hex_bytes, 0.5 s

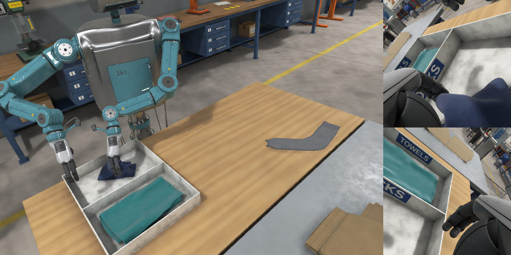R -505 663 707, 0 100 0, 41 0 -91, 59, tips 15 10 125, 21 84 126, 4 84 125. L -381 741 817, 0 100 0, -20 0 98, 89, tips 15 5 124, 22 -99 125, 4 -99 125. Base. Camera 1594, -5 57 82, 100 8 0

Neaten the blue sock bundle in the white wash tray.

80080080080080080060A8008008008008008008008008007A97E56A17F88189D335D8017C38037F78458047FF84A800800800800
